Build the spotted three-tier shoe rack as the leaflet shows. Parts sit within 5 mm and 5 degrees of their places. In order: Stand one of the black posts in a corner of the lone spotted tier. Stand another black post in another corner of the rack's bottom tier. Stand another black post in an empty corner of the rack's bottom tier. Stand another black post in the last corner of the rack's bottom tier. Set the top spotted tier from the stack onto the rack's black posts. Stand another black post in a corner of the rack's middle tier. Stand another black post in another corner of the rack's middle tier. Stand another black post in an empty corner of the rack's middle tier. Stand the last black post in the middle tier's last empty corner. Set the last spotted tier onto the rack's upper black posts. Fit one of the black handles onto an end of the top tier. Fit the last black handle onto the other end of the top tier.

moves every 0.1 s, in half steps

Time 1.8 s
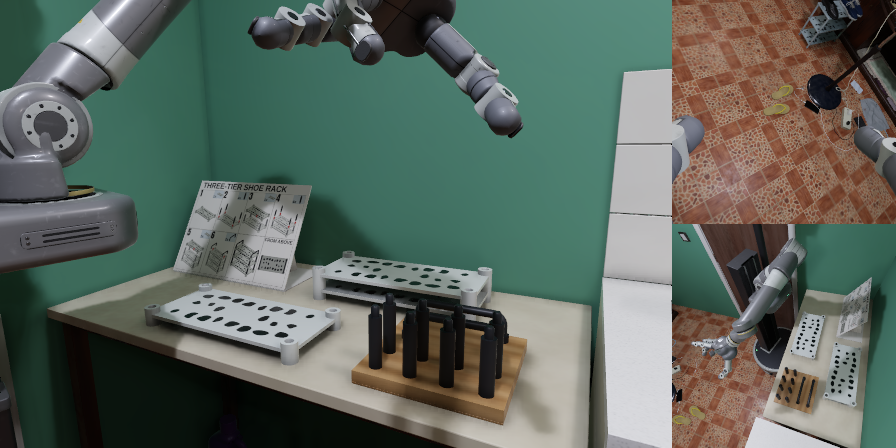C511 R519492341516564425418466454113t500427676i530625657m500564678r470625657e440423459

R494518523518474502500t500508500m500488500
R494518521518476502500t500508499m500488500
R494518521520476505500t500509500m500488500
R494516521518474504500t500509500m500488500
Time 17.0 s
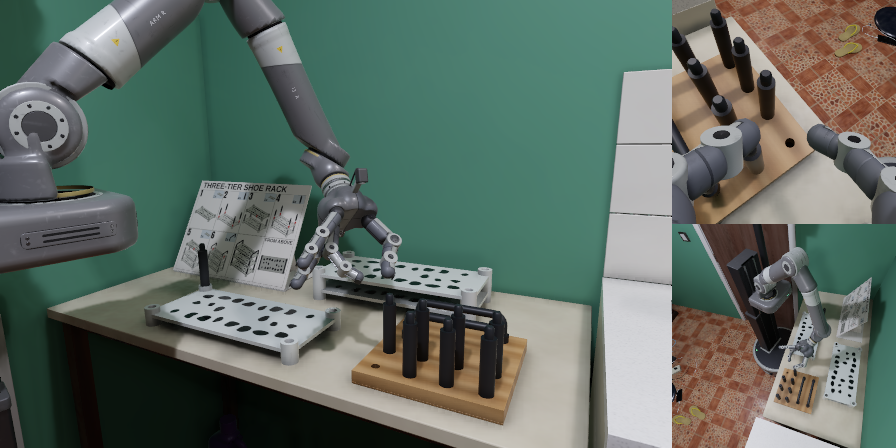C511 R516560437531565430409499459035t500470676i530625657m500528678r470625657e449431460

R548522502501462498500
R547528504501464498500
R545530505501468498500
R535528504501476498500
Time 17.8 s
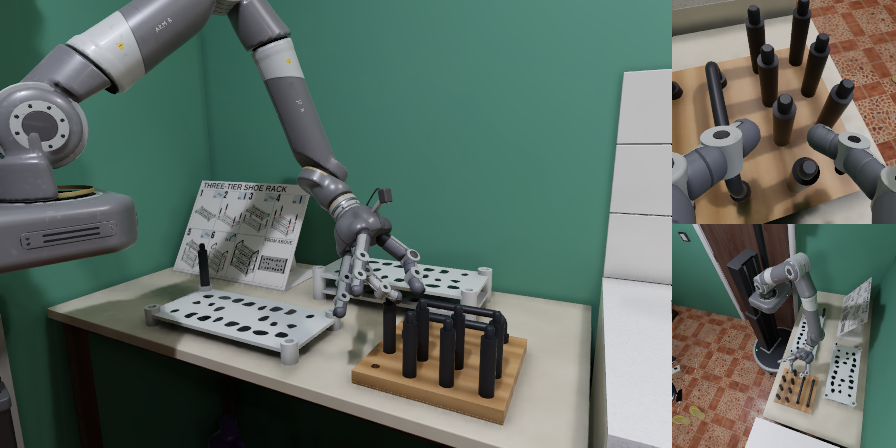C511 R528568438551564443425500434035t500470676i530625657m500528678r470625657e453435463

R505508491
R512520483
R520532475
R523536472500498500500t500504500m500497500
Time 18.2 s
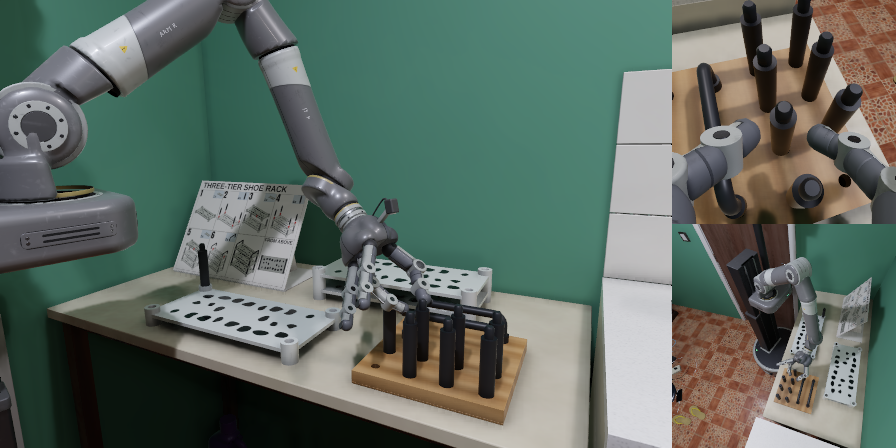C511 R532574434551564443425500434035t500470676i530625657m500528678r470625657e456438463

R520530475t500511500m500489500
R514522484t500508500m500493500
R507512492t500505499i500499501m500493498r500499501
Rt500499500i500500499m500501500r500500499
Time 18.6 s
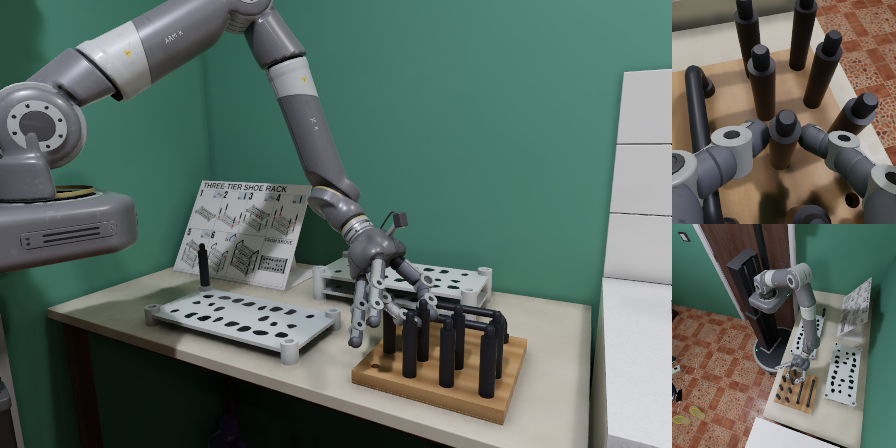C511 R534578431551564443426500433020t500477676i530625657m500521677r470625657e460443463

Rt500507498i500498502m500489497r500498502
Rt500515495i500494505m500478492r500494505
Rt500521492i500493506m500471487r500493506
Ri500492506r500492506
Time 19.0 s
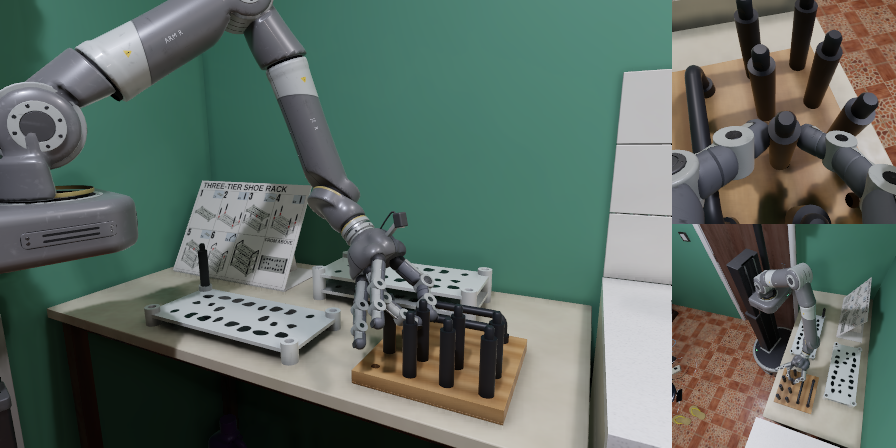C511 R534578431551564443426500433016t500479675i530618662m500518677r470618662e460443463

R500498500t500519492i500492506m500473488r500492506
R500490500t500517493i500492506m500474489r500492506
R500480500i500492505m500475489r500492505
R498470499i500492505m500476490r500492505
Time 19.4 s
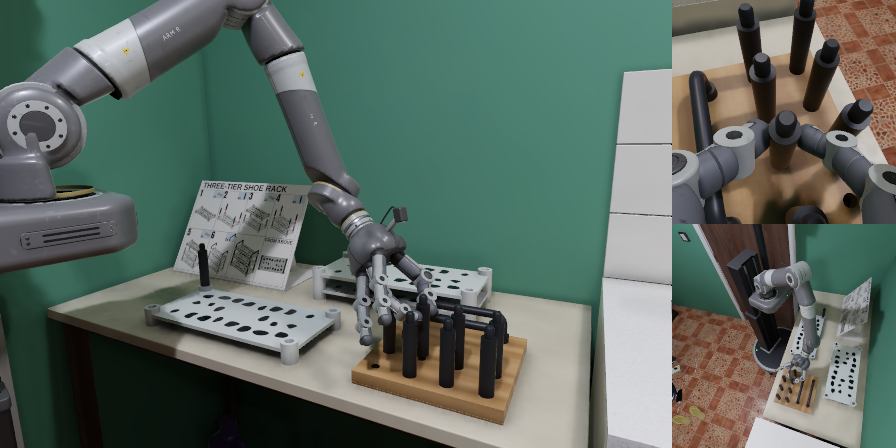C511 R534575431551564443426500433016t500479675i530608669m500519677r470608669e459441462

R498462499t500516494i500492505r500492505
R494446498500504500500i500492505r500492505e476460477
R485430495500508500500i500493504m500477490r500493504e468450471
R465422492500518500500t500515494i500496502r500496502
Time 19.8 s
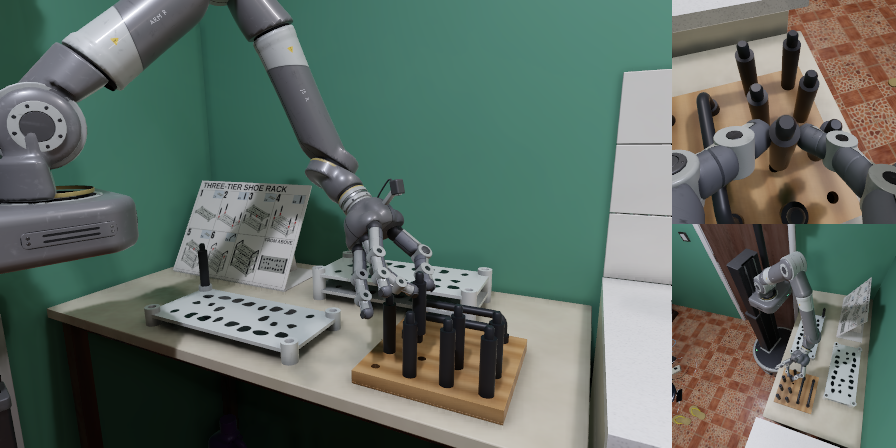C511 R532562430549564441423500437016t500479675i530600675m500519677r470600675e453432458

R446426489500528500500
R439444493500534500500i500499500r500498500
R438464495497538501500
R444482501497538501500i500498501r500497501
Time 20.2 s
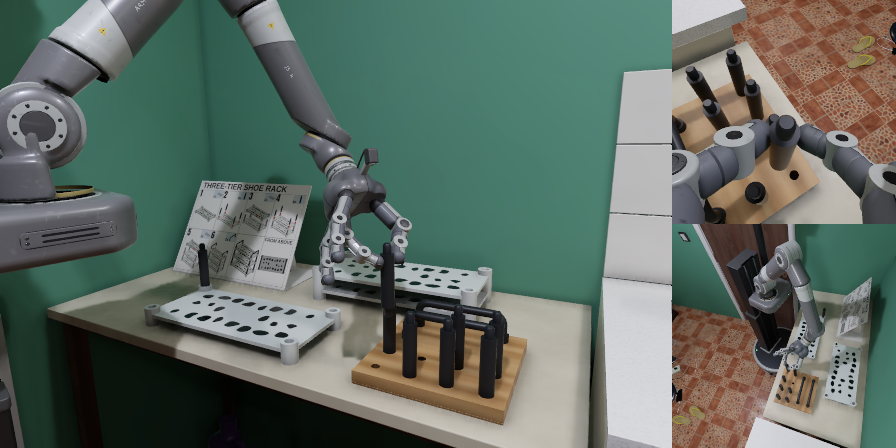C511 R518550428532564431409501458016t500479675i530598675m500519677r470597675e445424455

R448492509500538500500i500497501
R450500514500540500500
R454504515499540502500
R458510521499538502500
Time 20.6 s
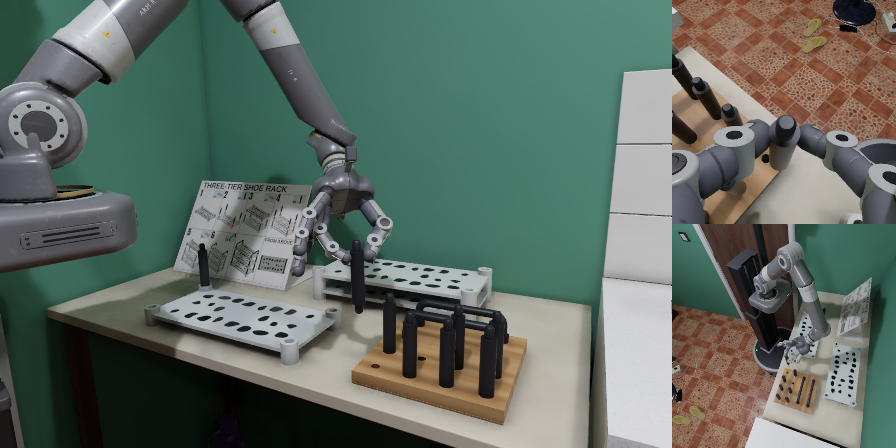C511 R507550431511565425401501486016t500479675i530595676m500519677r470595676e446426457

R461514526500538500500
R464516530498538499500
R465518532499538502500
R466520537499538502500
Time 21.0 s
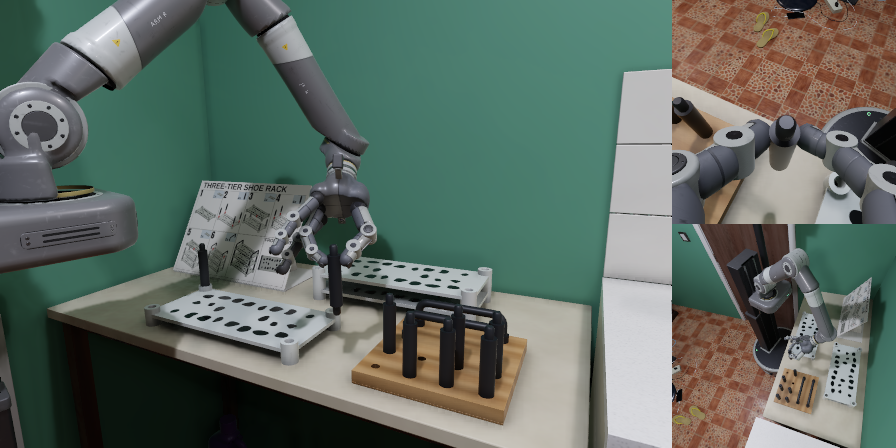C511 R499553437491565424401500512016t500479675i530595676m500519677r470595676e450431461

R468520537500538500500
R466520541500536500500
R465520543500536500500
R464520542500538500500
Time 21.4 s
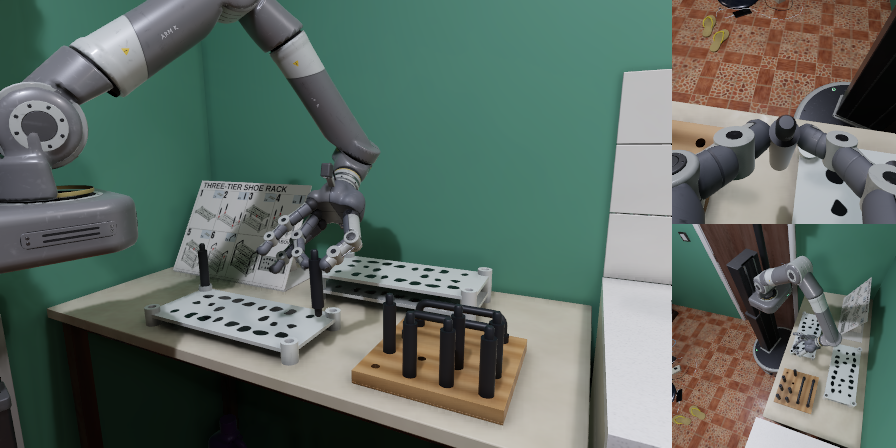C511 R490558448468564430410501543016t500479675i530595676m500519677r470595676e455438464

R461520543502538501500
R460520545502538501500
R458518545500536500500
R455518543500536500500
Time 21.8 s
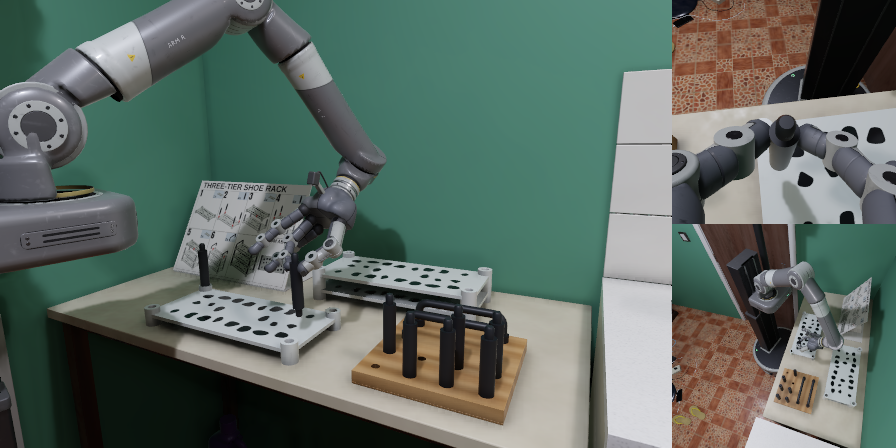C511 R480563459450564442425501566016t500479675i530595676m500519677r470595676e458443465

R451514542502538501500
R447512541502538501500
R443512539502538501500
R439510540502538501500
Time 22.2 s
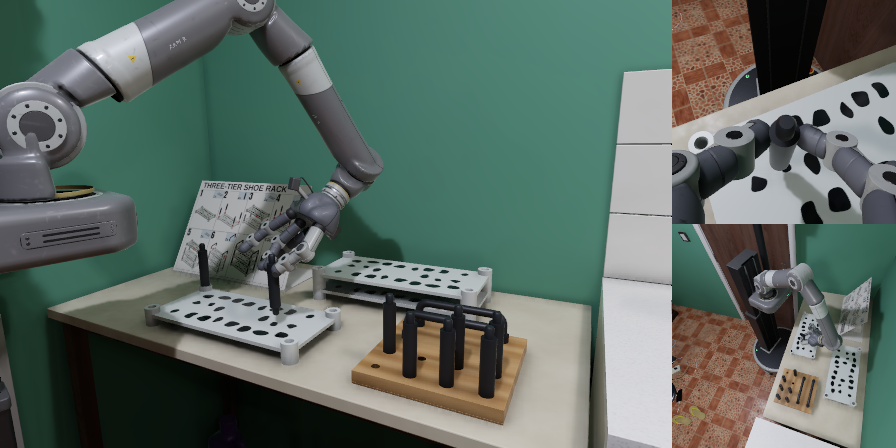C511 R468565469435564459447501585016t500479675i530595676m500519677r470595676e460444464

R436508536502538501500
R433506533500538500500
R427504531500538500500
R422502529502536501500
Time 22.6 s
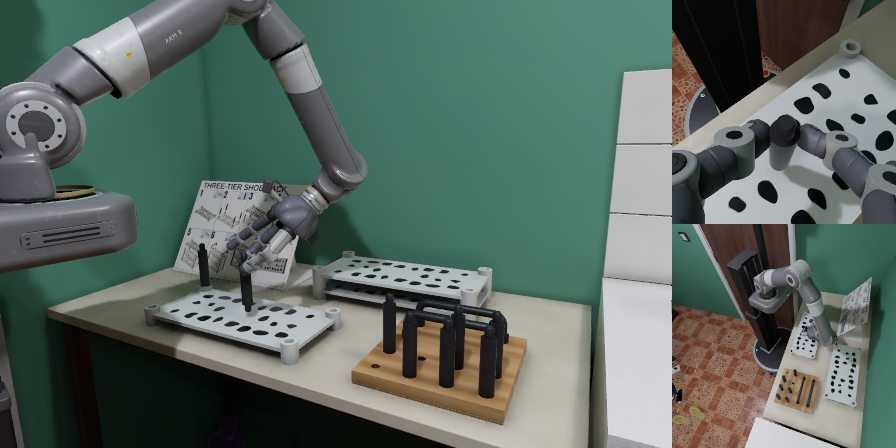C511 R452567477426564479474501597016t500479675i530595676m500519677r470595676e458440462

R418500526502536501500
R413498524503538499500
R410496521503538499500
R405496517500538500500
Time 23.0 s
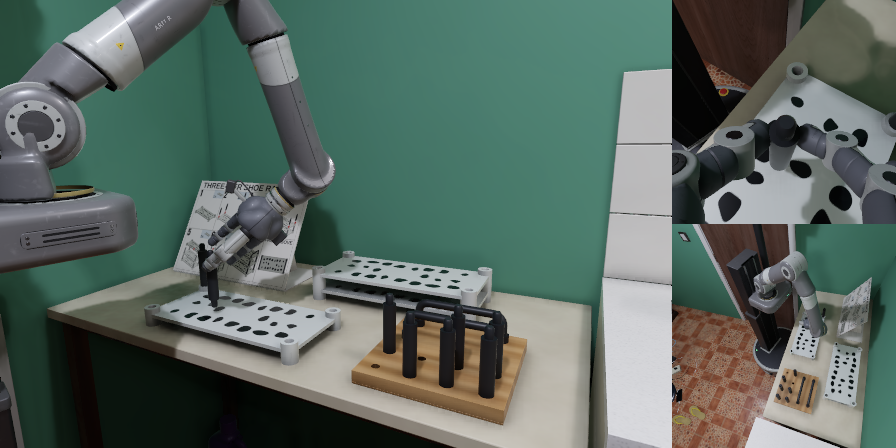C511 R432567483423564501502500600016t500479675i530595676m500519677r470595676e453433458

R401494515500538500500
R396494512503538499500
R395494507503536499500e469466485
R406494502502530501500e474474489
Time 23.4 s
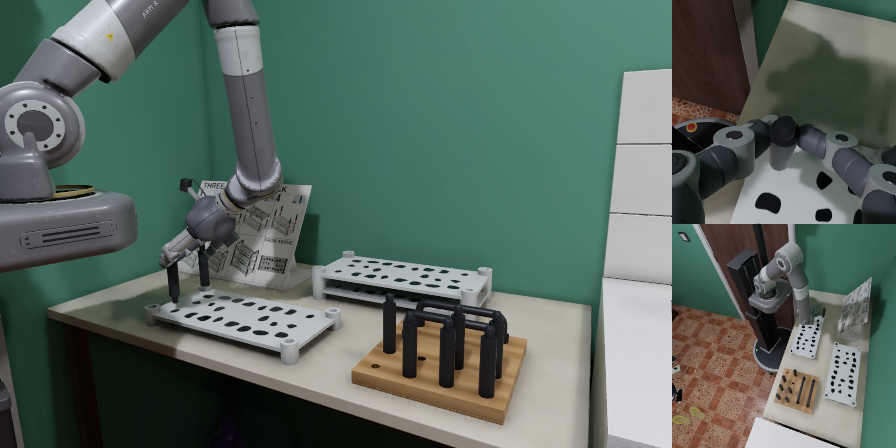C511 R409565486427564523530500596016t500479675i530595676m500519677r470595676e447425455

R420498499500524500500
R444502497500518500500
R465504496500510500500
R484504496500504500500
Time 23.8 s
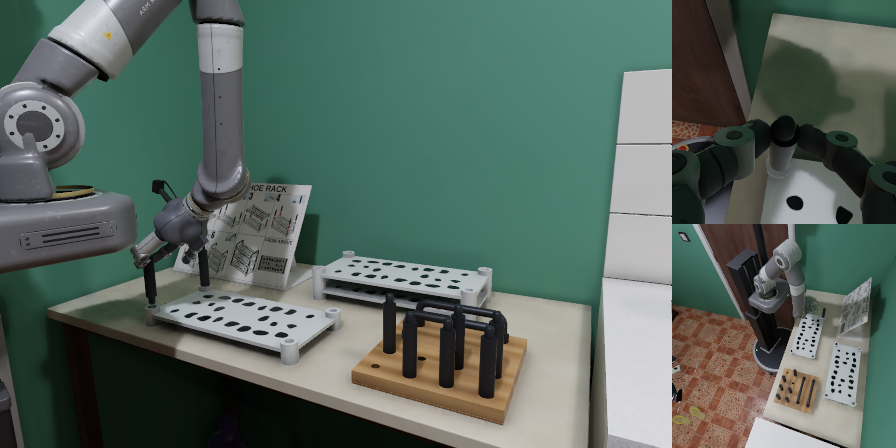C511 R398566486430564531540500591016t500479675i530595676m500519677r470595676e445423454

hold
hold
hold
R500506500504500499500
R500514500506500500500
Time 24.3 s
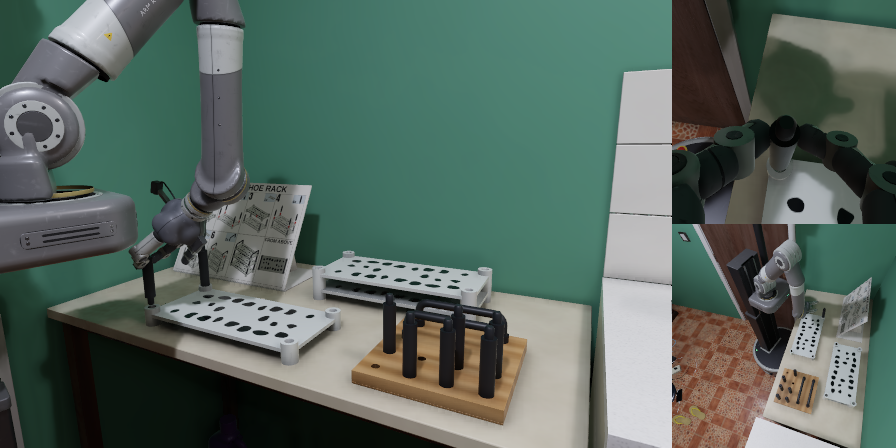C511 R398567486430564532541499591016t500479675i530595676m500519677r470595676e446424453

R501520498
R501524498
R500522500
R500518500t500511496m500483494
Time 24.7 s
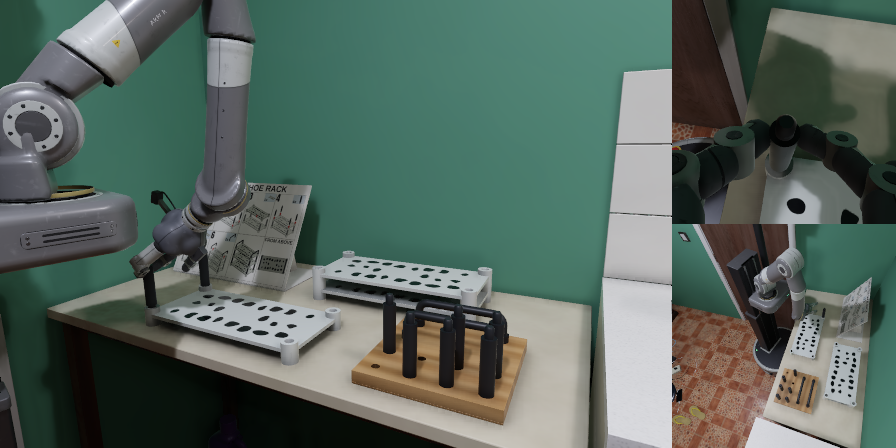C511 R398572486430563533541498591016t500479675i530595676m500519677r470595676e452429455

R500512500t500504499m500494498
Rt500499500m500501500
Rt500498500m500502500
Rt500497500m500502500
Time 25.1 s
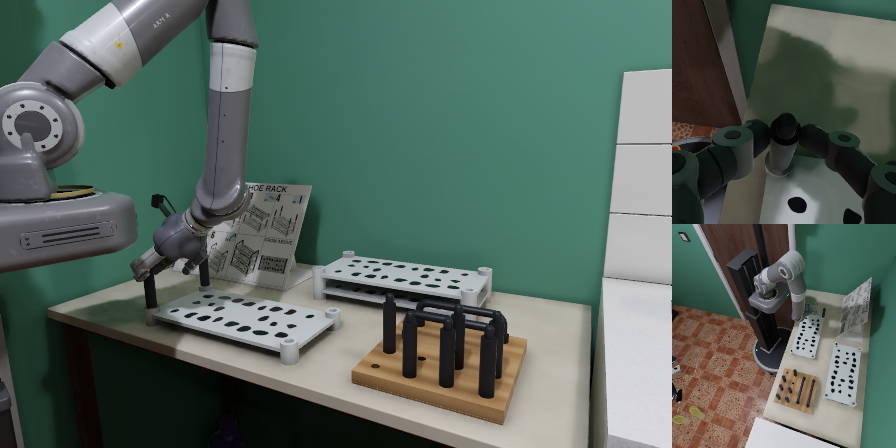C511 R398573486430563533541498591019t500478675i530595676m500521677r470595676e453431455

Rt500496500m500503500
Rt500492500i500514492m500506500r500514492
R500500500t500494500i500517491r500517491
Ri500517490r500517490
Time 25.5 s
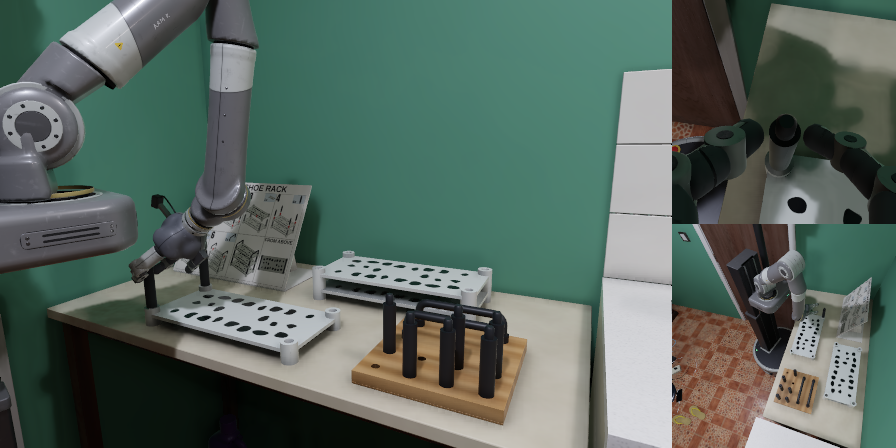C511 R398573486430563533541498591031t500471675i530606671m500526677r470606671e453431455

R503498499i500514490r500515490
R510490495i500513490m500501500r500513490
R522480491500502500500
R544470484i500506495r500505496
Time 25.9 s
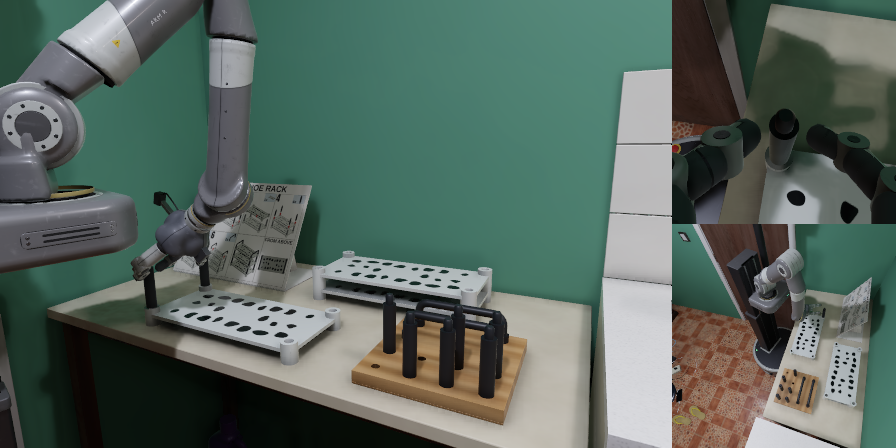C511 R401571485430564533541498591034t500470675i530622659m500528678r470622659e451428453

R566468481499504502500
R588480480499510504500r500501499
R600496481497514508500
R604508482497518508500
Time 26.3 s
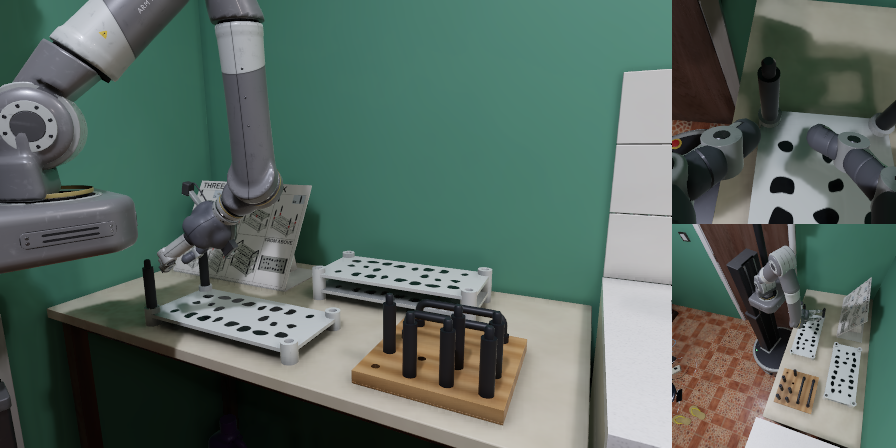C511 R419566481431562538548500588034t500470675i530624657m500528678r470624658e452426446

R602516481499522508500
R601520479499526508500
R601522474498528506500e542536472
R596522471497532503500e536532470
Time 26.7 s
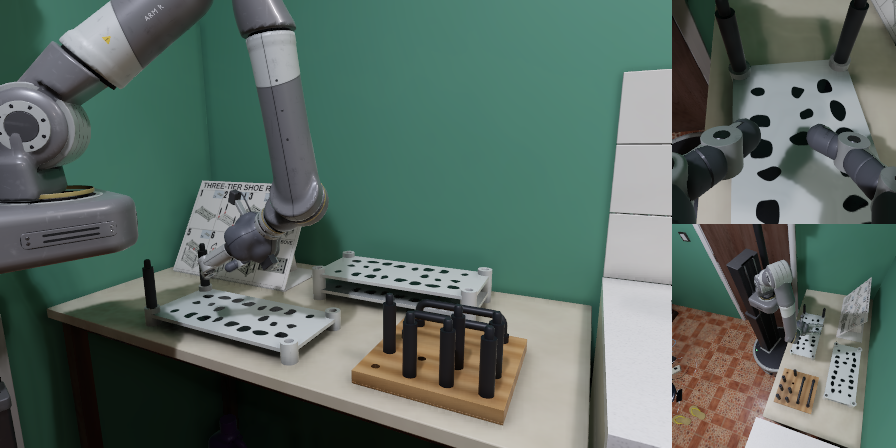C511 R439570477435559548561503579035t500470675i530624657m500528678r470624657e462434439

R584520466497536503500e531526460
R573516462499538502500e524520456
R565510460499538502500
R553504458498536499500
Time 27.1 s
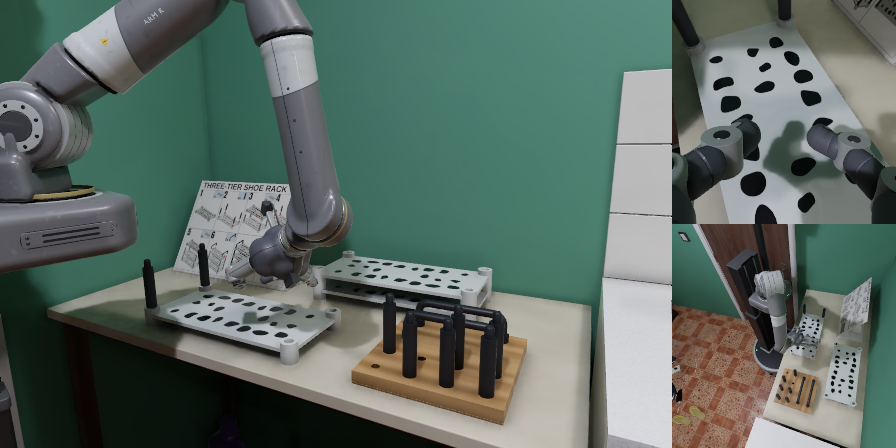C511 R460574468451558565582507557035t500470675i530624657m500528678r470624657e468438430

R545500457499538497500
R540496453499538497500
R535492449498536499500
R533490450497536497500
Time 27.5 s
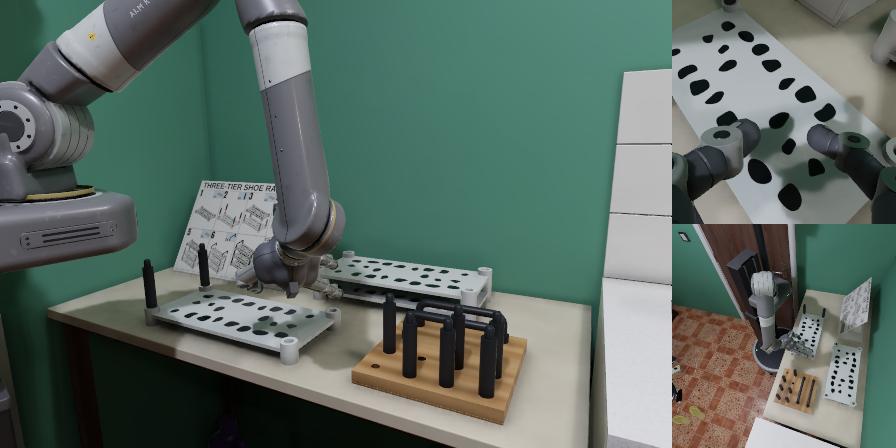C511 R469573459469559574594506534035t500470675i530624657m500528678r470624657e467437420

R529488449497536497500
R528484446499536497500
R528484444499538496500
R530484445499536496500
